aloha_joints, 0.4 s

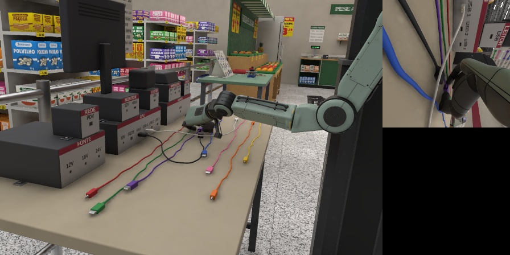R joints 103 16 78 -43 -44 -12, -204 -606 5, -79 -3 -61, -1 -100 6, 12, tips 21 34 128, 23 78 131, 8 52 89, -14 48 80. Torso joints 653. Base. Camera 1003 -298 341, -93 -27 -25, -29 96 4
[1.804, 0.275, 1.368, -0.757, -0.771, -0.212, 0.10, 0.021, 0.034, 0.128, 0.023, 0.078, 0.131, 0.008, 0.052, 0.089, -0.014, 0.048, 0.080, 0.653, 0.000, 0.000, 0.000]

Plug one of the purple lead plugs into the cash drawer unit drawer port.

[1.805, 0.274, 1.364, -0.756, -0.769, -0.210, 0.04, 0.022, 0.038, 0.129, 0.024, 0.071, 0.131, 0.008, 0.052, 0.089, -0.014, 0.048, 0.080, 0.653, 0.000, 0.000, 0.000]
